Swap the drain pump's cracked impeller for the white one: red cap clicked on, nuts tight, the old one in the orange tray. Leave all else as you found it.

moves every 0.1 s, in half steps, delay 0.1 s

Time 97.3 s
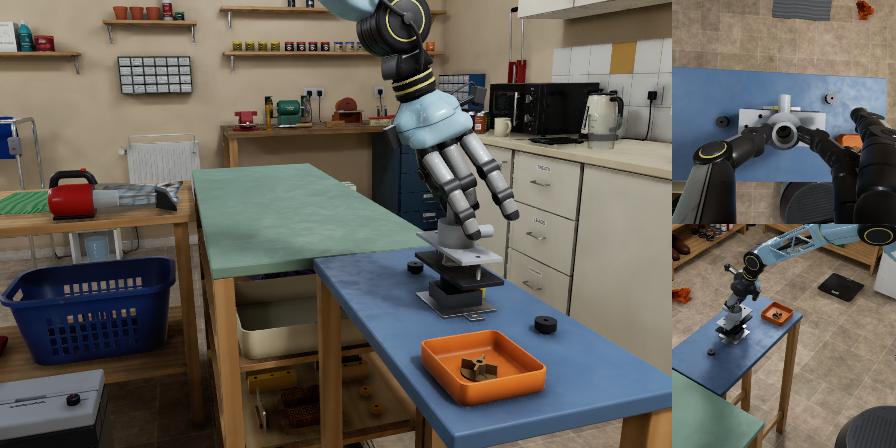C515 R542552449536593507527497404025t500475675i530595676m500524677r470595676e427422412

hold
R501502502
R501506502499498498500
R501508502
R498508501500498500500
R500508500
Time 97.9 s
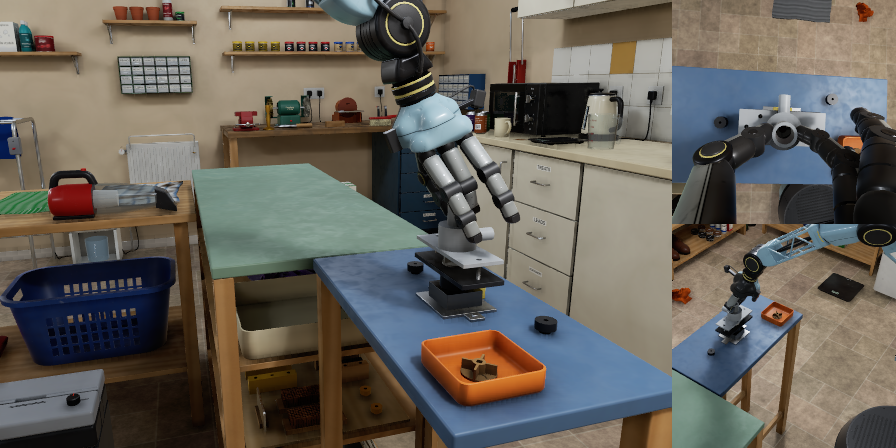C515 R542553450537593507527496404025t500475675i530595676m500524677r470595676e427422413

R500508497
hold
hold
R500498500
hold
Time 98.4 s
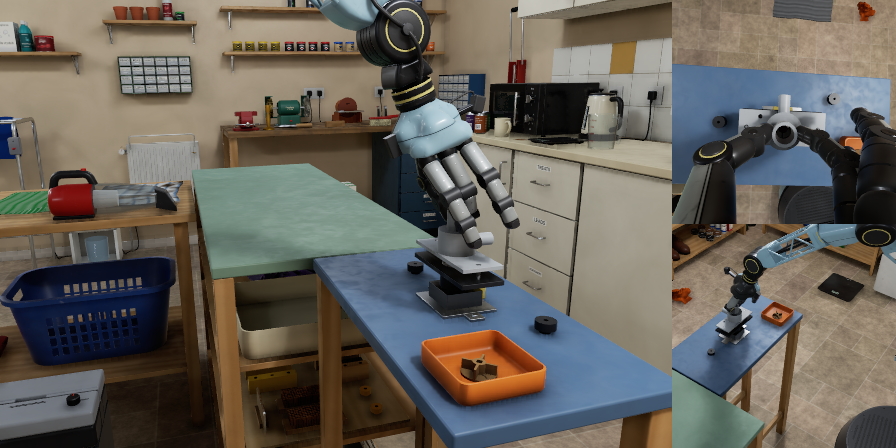C515 R542554449537593507528497404025t500475675i530595676m500524677r470595676e428423413

hold
R500504500
R500510500
R500514500
R500514500
R499512498
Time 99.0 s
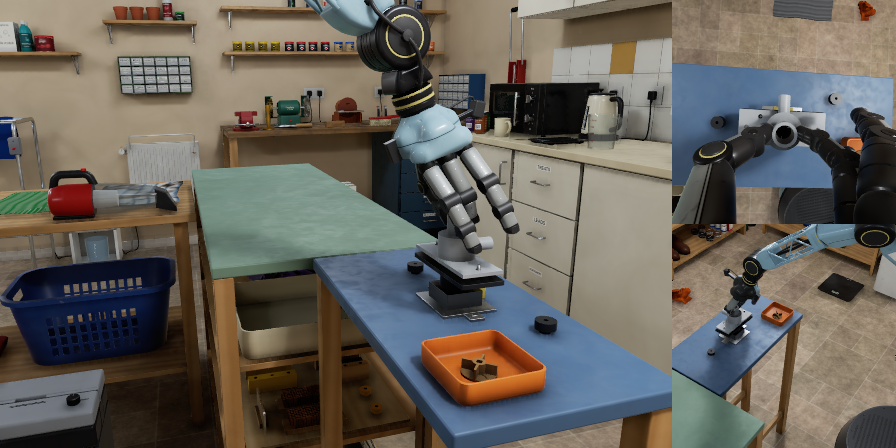C515 R542557450537593507528496404025t500475675i530595676m500524677r470595676e429424413

R499512498
hold
R500502500
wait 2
Rt500513495m500479492
Rt500500499m500499500
Rt500499500m500501500
hold
Rt500499500
Rm500500499
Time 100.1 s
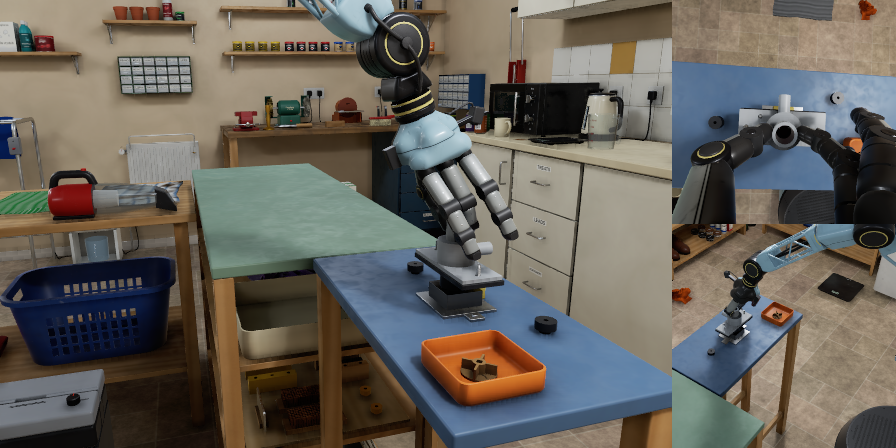C515 R542559450537593507528497404030t500473675i530595676m500526677r470595676e429425414

Rt500495500i500502499m500504500r500502499
R502498499t500489501i500515492m500510501r500515492
R500484500t500488501i500517491m500512501r500520489
R500468500500498500500i500516490m500508501r500520488
R498454507498490501500i500515489r500516489e486482488
R495448516495480504500t500498500i500512490r500510492e491480484
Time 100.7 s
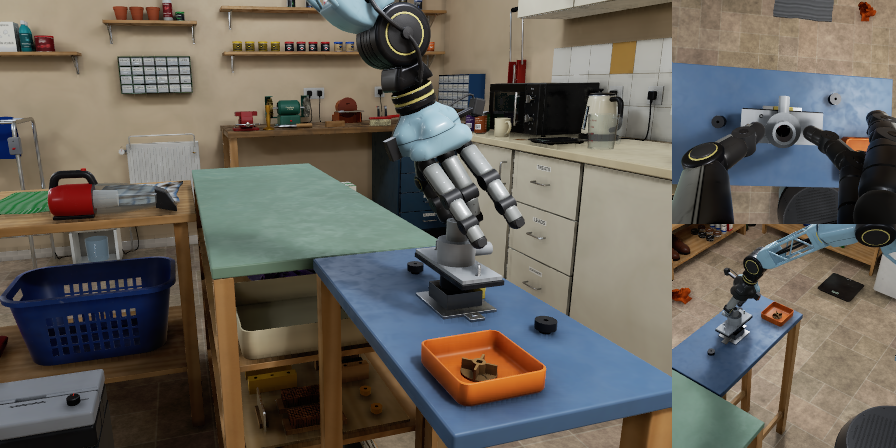C515 R542554450536593508529496404052t500462676i530613667m500537678r470615665e429423413

R491462532489464506500i500510492r500506494e510482480
R491484544486446508500r500504496e532490479
R489508553484434509500r500505496
R487526557484430509500r500503497
R484540559484428512500r500504496
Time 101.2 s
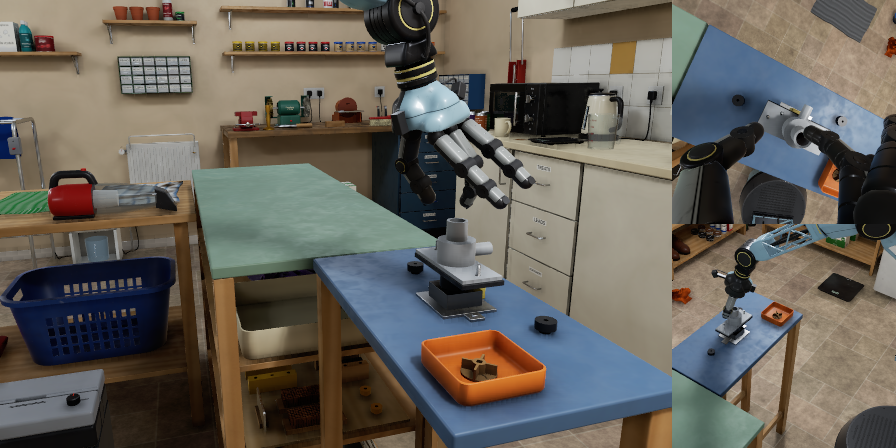C515 R539549460527596511568489427054t500460676i530625657m500537678r470623659e433420409

R484548559484426512500
R487556560484426512500r500501499
R485562561484426512500
R486568558486430511500
R486568552487436510500
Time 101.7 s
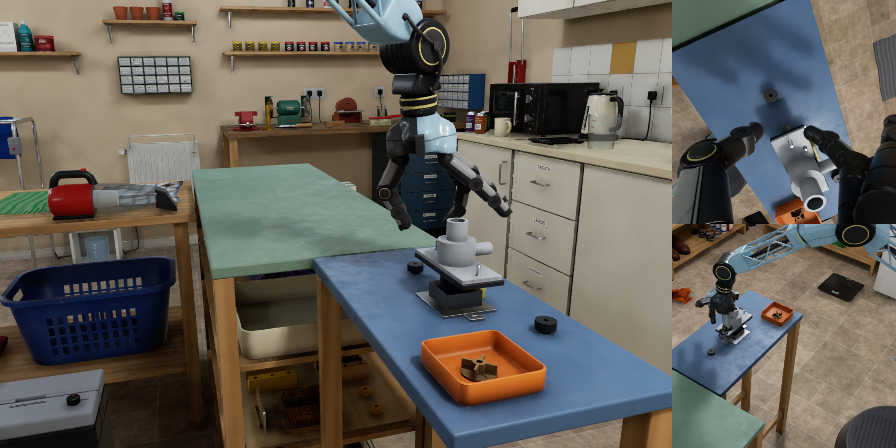C515 R535564477510599507599491489054t500460676i530625657m500537678r470625657e448433411

R488562541490448507500
R489556533492462506500
R494542519495478504500
R497526510498490501500
R500510503
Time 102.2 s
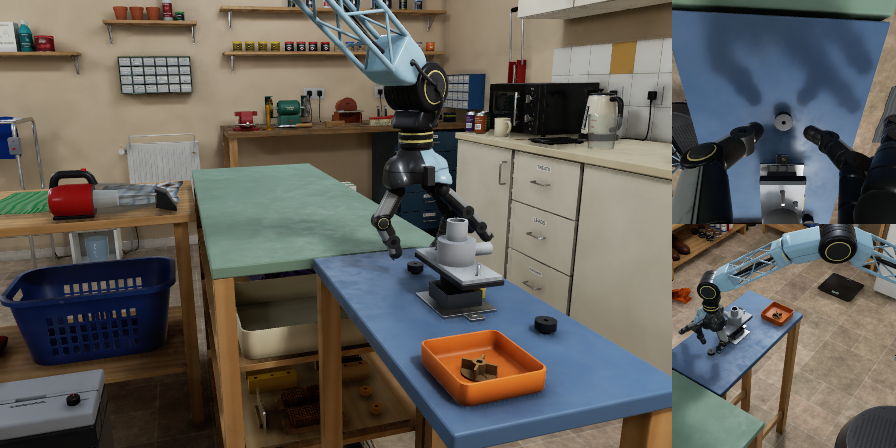C515 R532578485502600500596498527054t500460676i530625657m500537678r470625657e457450417

hold
hold
hold
R502512499t500502500m500499500
R502524499t500505500m500495500
R500528500500498500500t500508500m500492500
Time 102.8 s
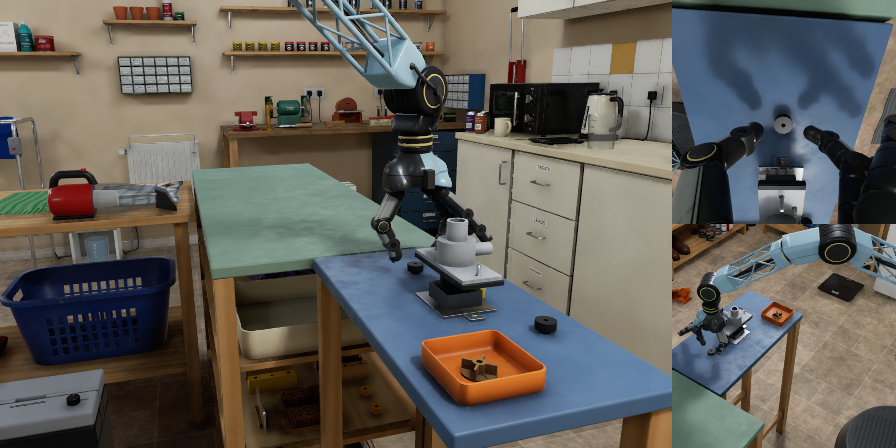C515 R532580486503600501596497527053t500461676i530625657m500537678r470625657e458451418

R500520500t500511500m500489500
R499514498t500512500m500488500
R499510498t500508500m500493500
Rt500504499i500498501m500494498r500499501
R500500500t500500501i500501500m500500501r500501500
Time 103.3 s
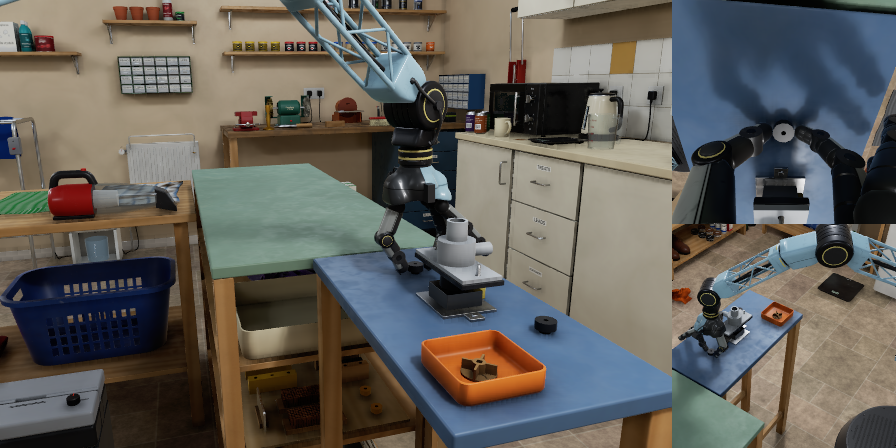C515 R532585486503600501596497528027t500473676i530625657m500524678r470625657e459454419

R500500500500502500500t500505499i500498502m500492498r500498502
Rt500511497i500495504m500484495r500493506
Rt500515494i500493506m500478491r500490508
Rt500514495i500492506m500480492r500491507
Rt500515495i500492506m500479492r500495504
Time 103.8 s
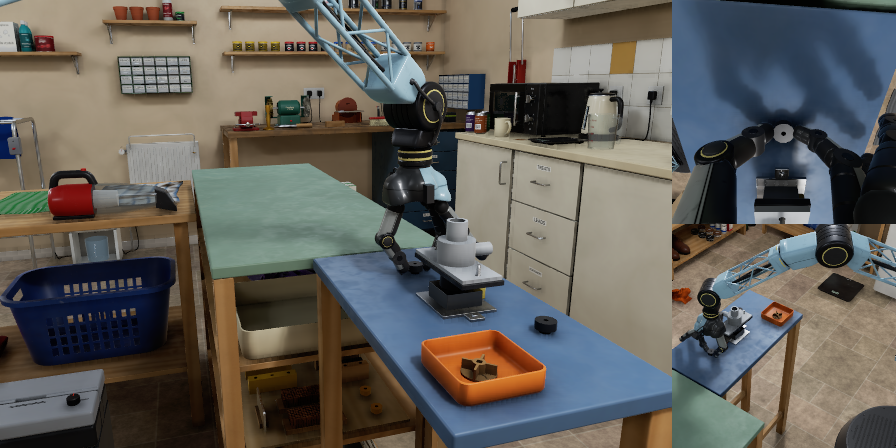C515 R532585486503600501596497527023t500475676i530620661m500521677r470616664e459454419

Rt500514495i500492506r500498502
R502496499i500492505r500499500
R502480496500498500500i500492505r500499501
R503460488502494499500i500492505r500497502
R509434466502484499500i500492505r500495503e494444472
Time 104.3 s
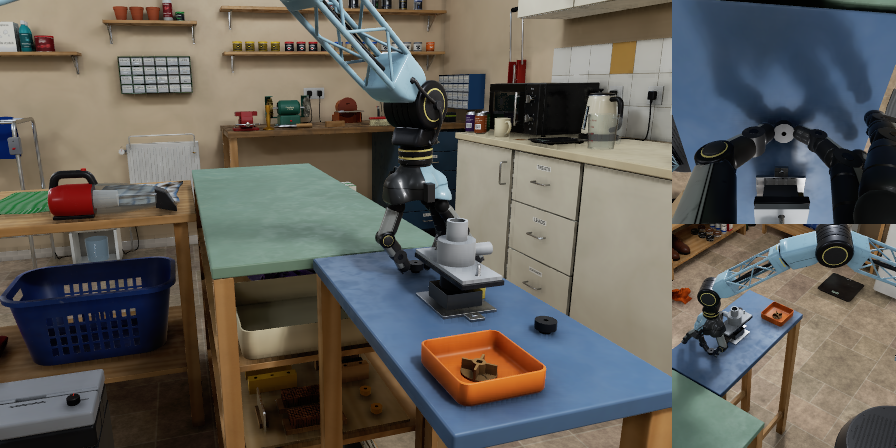C515 R532584485503600500596497528022t500476675i530608669m500521677r470608670e459453418

R517416445500474500500i500492504r500497502
R520416436498468501500i500493504
R520428433498466501500i500494503r500498501
R517450443498470501500r500499500
R514470455498478501500
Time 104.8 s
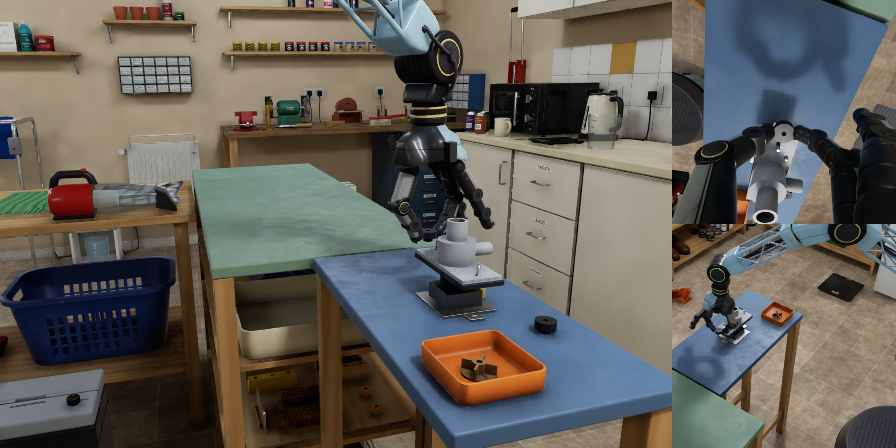C515 R536565472503600502587497550022t500476675i530597675m500521677r470605672e459436407

R508494474498488501500r500498501
R504508489r500496502
R500510497
R500504500500500500500
Rr500497501
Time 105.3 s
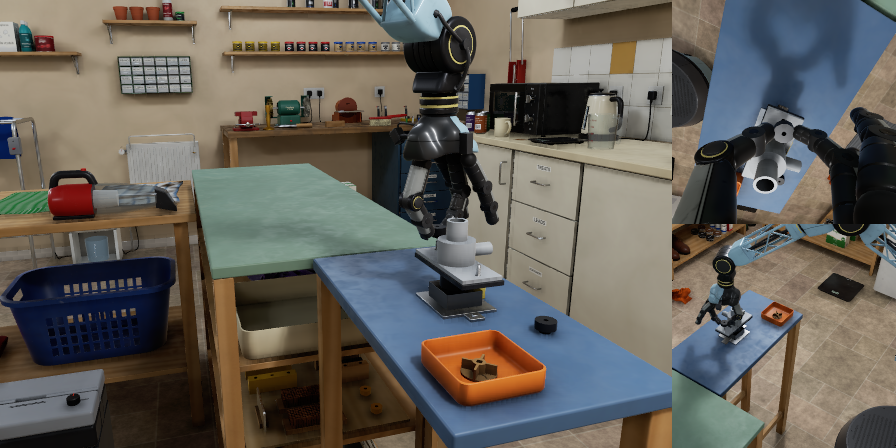C515 R538563465502600502581497559022t500476675i530595676m500521677r470601674e461432402

hold
Rr500497501
R502502499r500496501
R502504499
R502506499
R499506498
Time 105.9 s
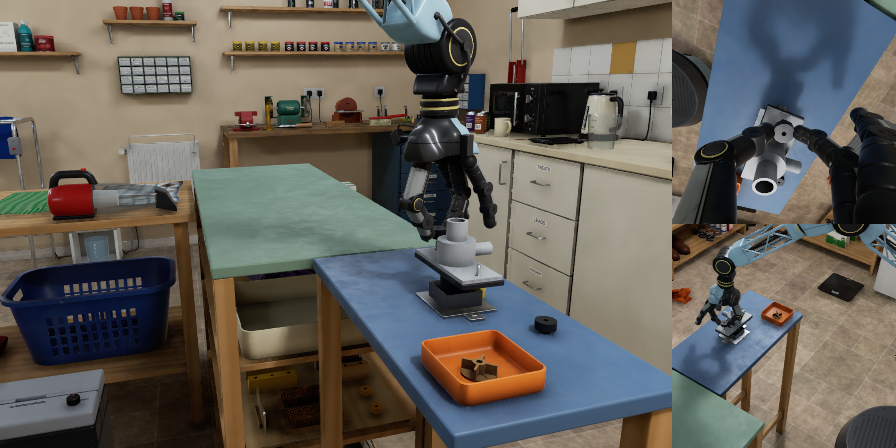C515 R538563465502600502581497559022t500476675i530595676m500521677r470594676e461433402

R499508498
R500508500
R500506500
hold
hold
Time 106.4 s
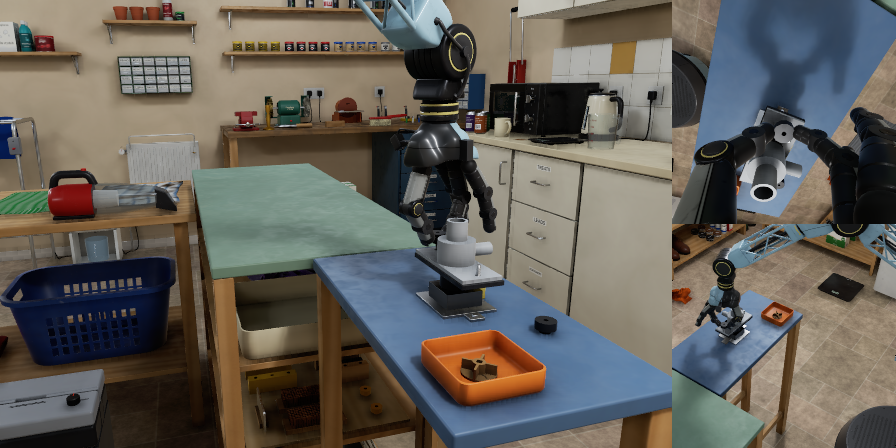C515 R538565465502600502581497559022t500476675i530595676m500521677r470594676e461433403

hold
R500504500501518502500
R500508500501538502500
R500510500500546500500
R498508501500544500500
R500504500500528500500
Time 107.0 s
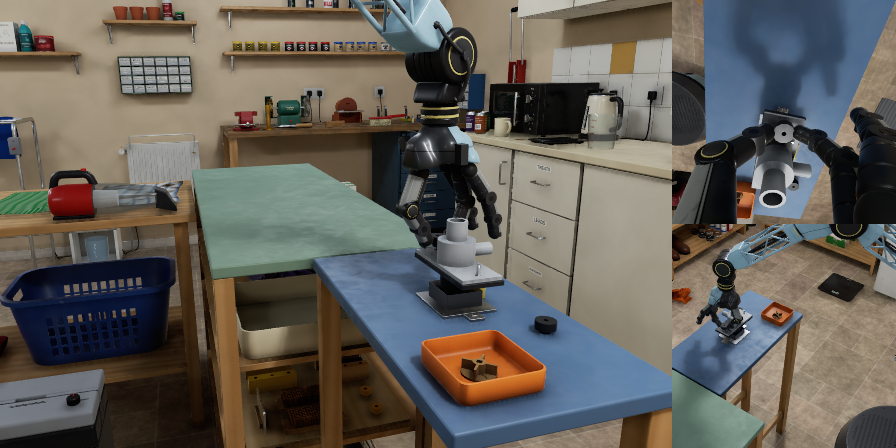C515 R538567465502600502592497539022t500476675i530595676m500521677r470594676e460435405

hold
hold
Rt500510497m500484495
R500498500498500501500t500504499m500494498
Rt500499500m500501500
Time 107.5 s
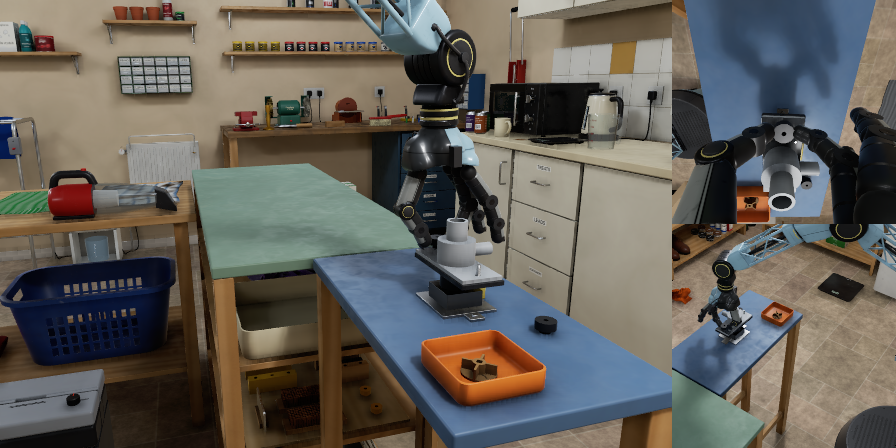C515 R538567465502600501596497528023t500476675i530595676m500522678r470594676e459435406

R500498500500500503500
R500496500500500503500t500499500
R495496504t500499500m500500499
R468496521501500494500t500497500i500504498m500503500r500504498
R445496533503500490500t500496500m500504500
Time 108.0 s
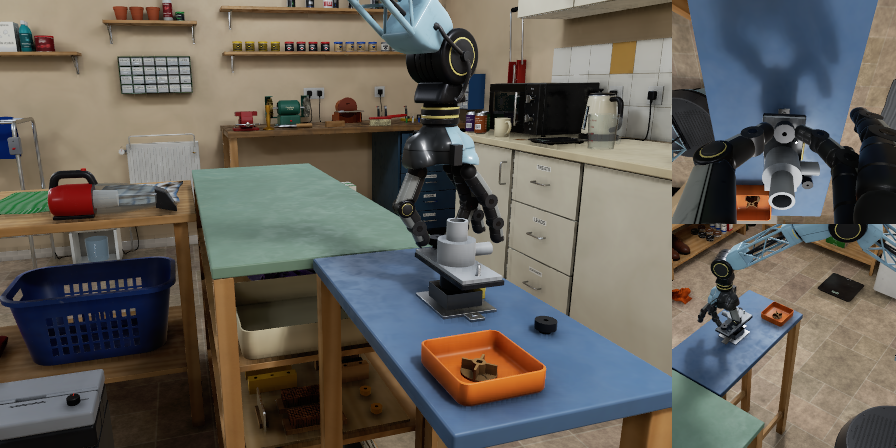C515 R537566466501600500596499527028t500474676i530595676m500525678r470594676e459436406

R467496509501498492500m500501499
R512498469
R526500444i500513493r500514493
R517502438500502500500i500513493m500497500
R537500465i500510494m500491499
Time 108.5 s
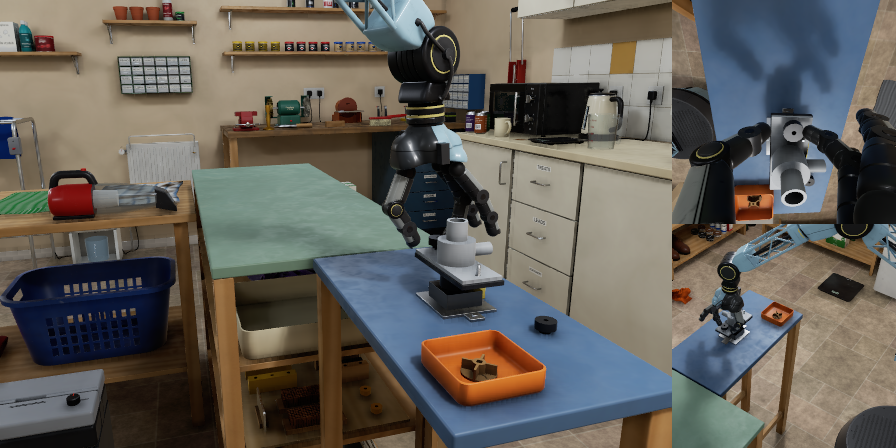C515 R535566463506600502596494529043t500470676i530605672m500537679r470604671e454431406

R567502500m500489499
R545504531i500505496m500495499r500505497e523540518
R497502547t500499500i500509493m500499500r500509493e495526526
R485496564m500502500r500508494e490526530
R496500568t500506499
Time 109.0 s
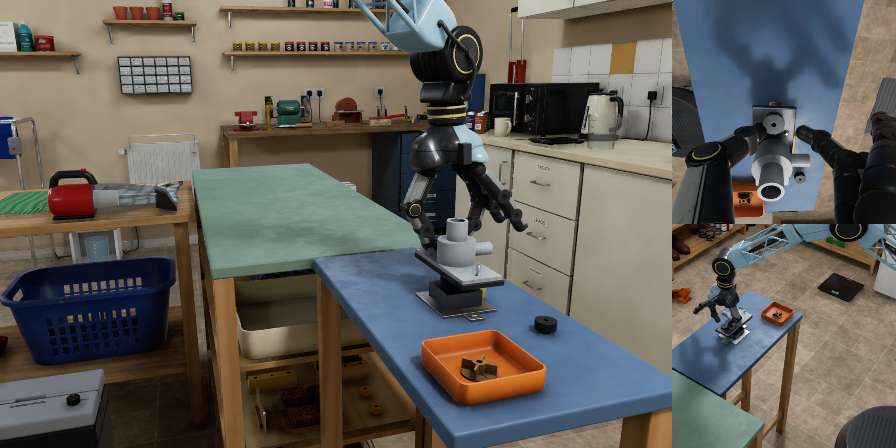C515 R541566466505600501596494528040t500463677i530616664m500526678r470616664e459436406

R465502531t500509498
R423498490t500508498r500501499
R445494466t500502499i500503498r500503498
R504498452t500499500i500504497r500504497
R524504445i500504497r500504497
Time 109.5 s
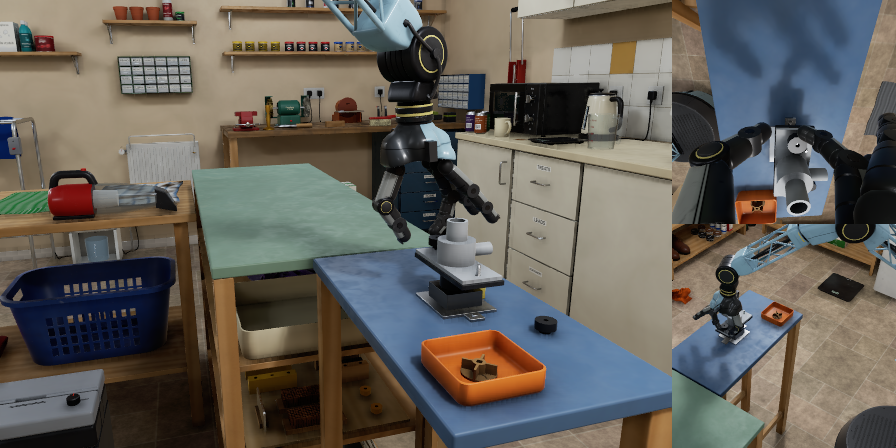C515 R532566468507600502596493528034t500471675i530622660m500528678r470622660e452432408

R514504438
R535502464m500493500
R568504502m500490499
R547504530m500495500
R497500547m500499500r500501499
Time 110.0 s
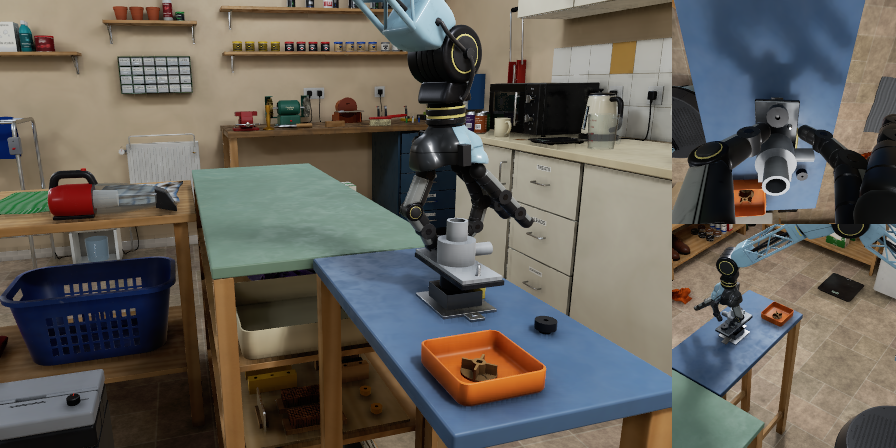C515 R543566461506600502596494528036t500469675i530624658m500528678r470624658e459433404

R486496562t500502500m500501500
R494500566
R464502532t500509499
R422498493t500509499r500502498
R446494468t500503500
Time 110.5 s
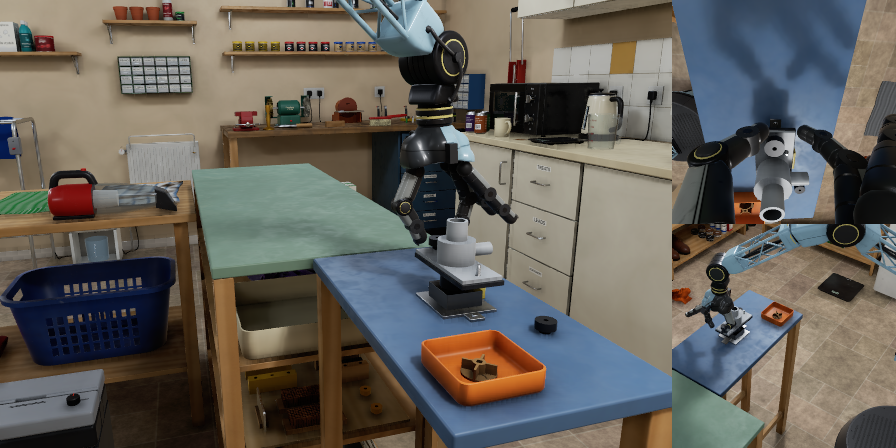C515 R536567472506600501596494528036t500469676i530624657m500528678r470623659e457438409

R503498453t500500499e500478483
R523504443t500498500e510484480
R514504438r500503497e509482478
R537502463m500492499e527508490
R570504500m500489498
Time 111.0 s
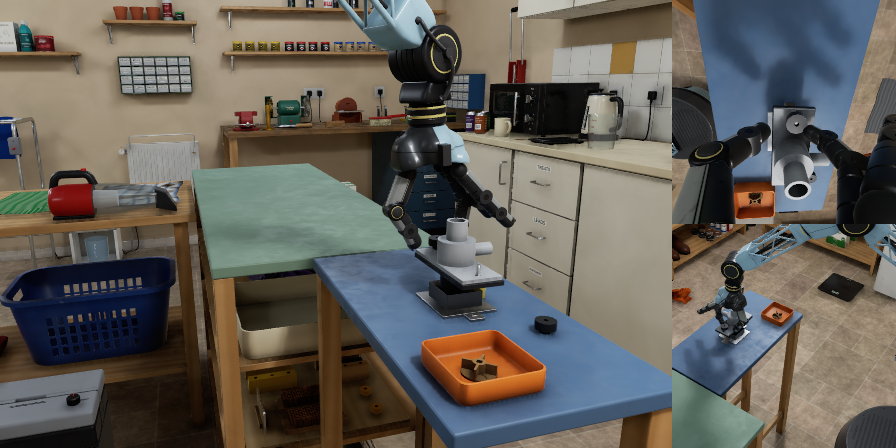C515 R535566460507600502596493528042t500470676i530624657m500535679r470623659e454429405

R547504530m500495499
R497500547m500499500
R486494562t500502500m500501500
R496500565t500506499
R464502532t500509498
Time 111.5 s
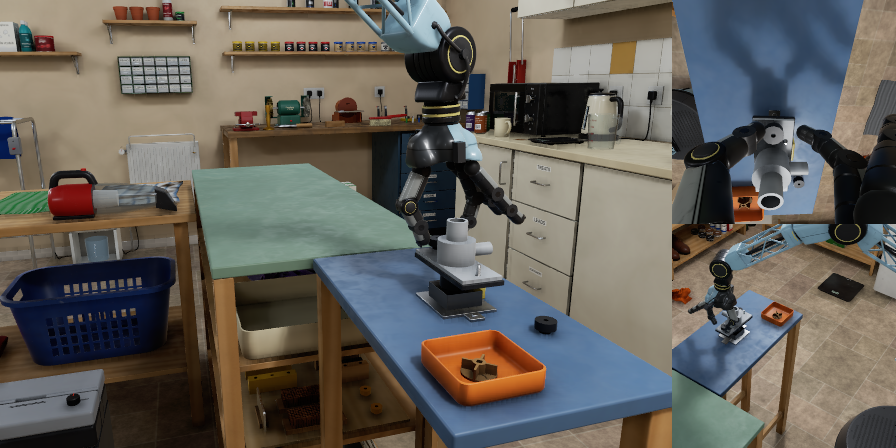C515 R541566470506600501596494528042t500463677i530624657m500528678r470622659e459437408

R422498493t500508498
R445494466t500503499
R504500452t500500501
R524504445t500499501
R514504438
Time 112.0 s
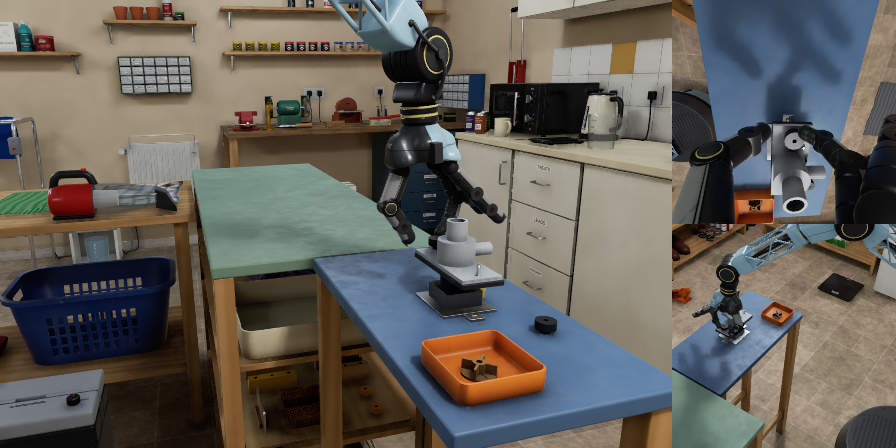C515 R534566465507600502596493528042t500470676i530624657m500535679r470622659e454430406

R535502464
R567502500m500491499
R545504531
R498502548m500499500
R486496562
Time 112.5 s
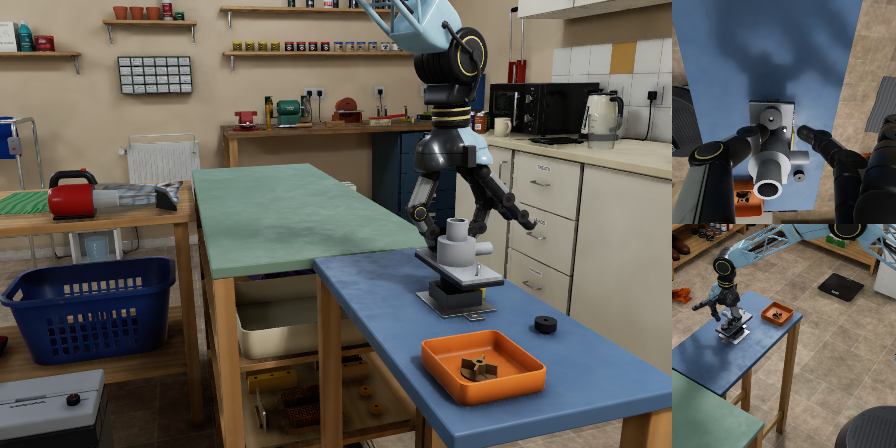C515 R543566463505600501596495528038t500466677i530624657m500527678r470622659e460435405

R496502565t500506498m500501500
R465502533t500509498
R424498494t500508498e448458504
R445494466t500503499
R502500452t500500501
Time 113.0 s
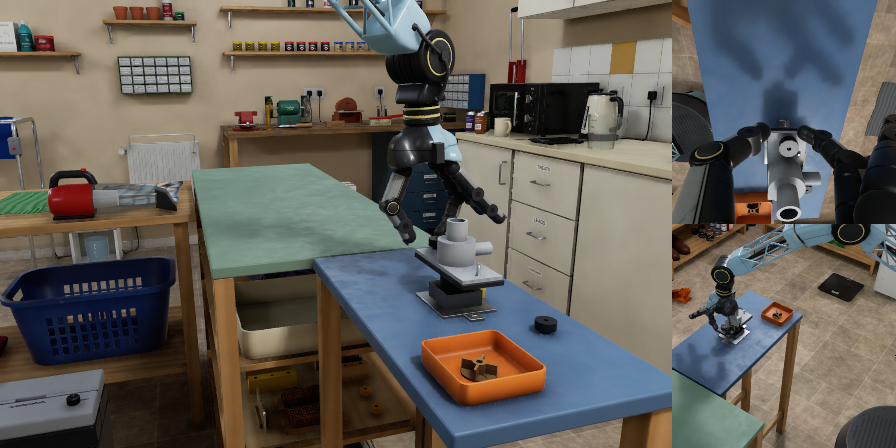C515 R531566471506600502596494528035t500470676i530624657m500528678r470622659e454435409

R526504444t500499500
R515502437
R537502463t500499500m500492499
R568502502m500490498
R548506532m500496499
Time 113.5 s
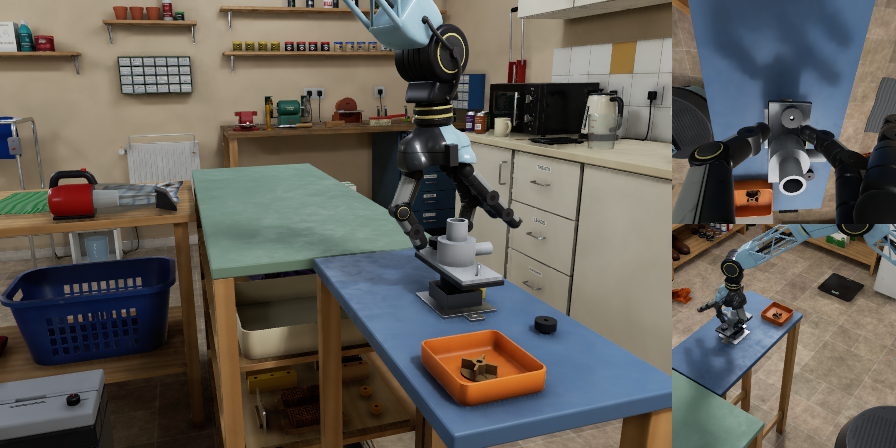C515 R539566460507600502596493528037t500470676i530624657m500530678r470622659e456430404

R498502548m500499500
R485496561t500502500i500500499m500501501
R496502565t500507499
R464502532t500509498i500501499m500501500
R420498497t500509498
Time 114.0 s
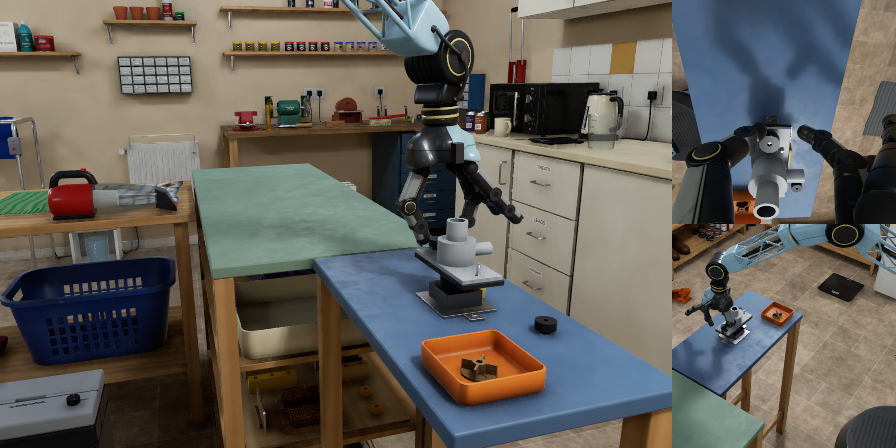C515 R541567472506600501596494528039t500466677i530624657m500529678r470622659e459439409

R427494489t500503500
R472500496t500499500
hold
R502500499
hold
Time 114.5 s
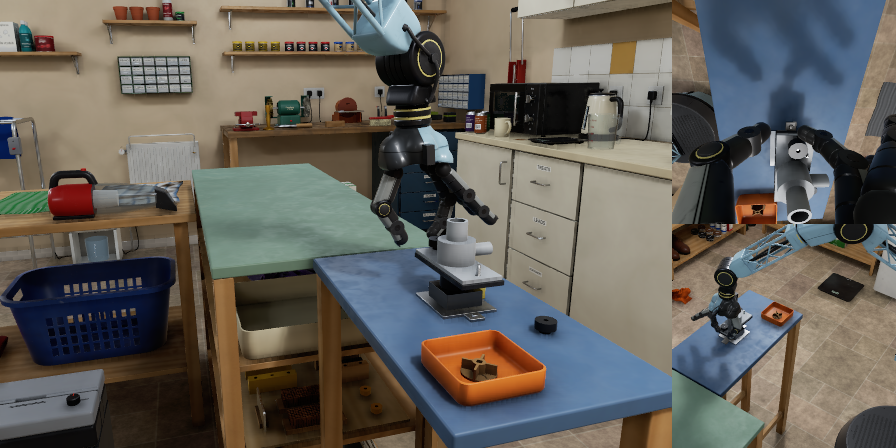C515 R530567471506600502596494528036t500470676i530625657m500529678r470622659e452433409

hold
R518502477
R533500453
R523498443501500502500
R510500440m500496499
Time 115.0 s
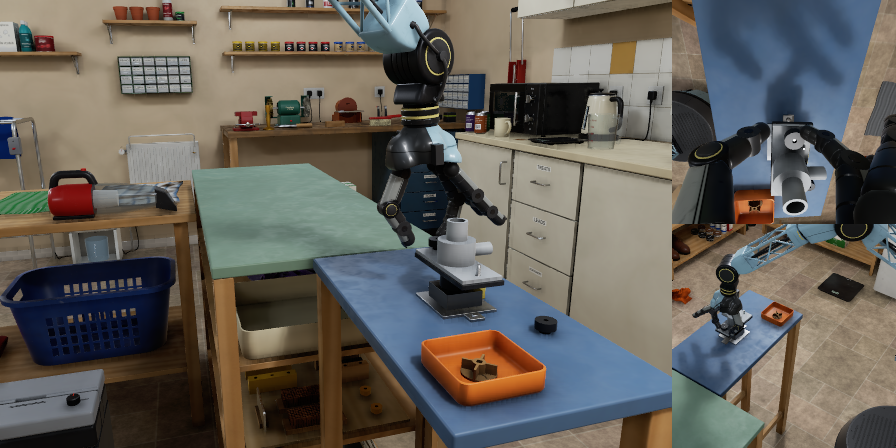C515 R534566466506600502596493528042t500469676i530625657m500534679r470622659e454432407

R535500467m500490498
R568500502m500489498
R545504531m500495499e520542520
R498504548m500500501
R485498563t500502500
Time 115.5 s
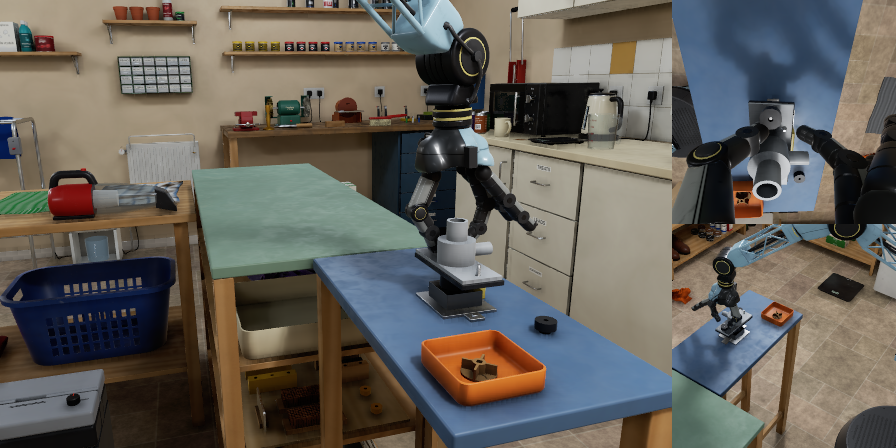C515 R543567463504600501596495528038t500466676i530625657m500527677r470622659e460435405

R496502565t500507499m500501500
R463504530t500509499
R422498493t500508499
R445494466t500502500
R504498452
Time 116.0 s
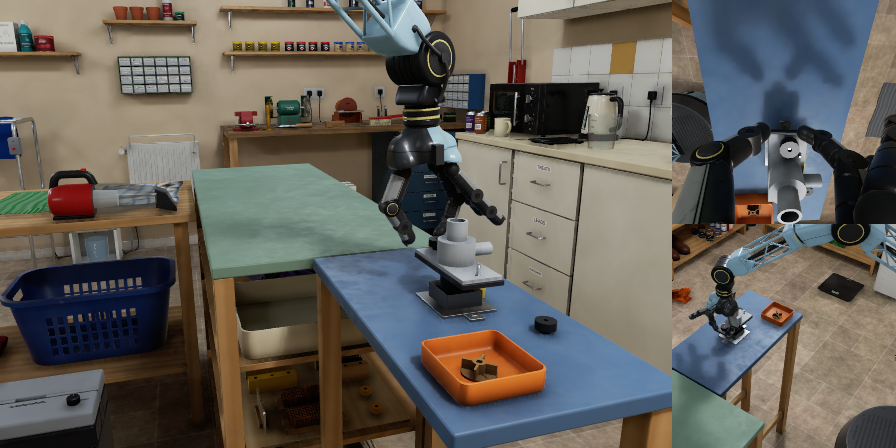C515 R531567471506600502596494528034t500471676i530625657m500528678r470622659e454435410

R523502443t500499500
R514500438
R535500464t500499500
R567502500t500499500m500490499
R547506530m500496500
